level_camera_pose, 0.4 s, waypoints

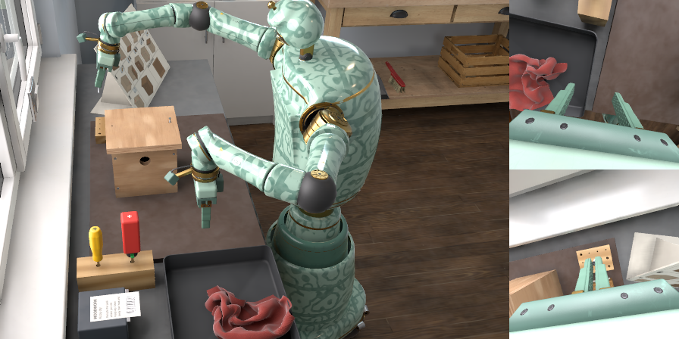R -455 1005 1797, -29 95 -7, -20 1 98, 6. L -69 1028 1192, 0 100 0, -17 0 99, 70. Base. Camera 1215, 3 59 80, 100 -6 0
R386751699471595493480501598006 L483757548500600500483500599070 B500500500

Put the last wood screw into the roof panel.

R398739667471595493479501598000
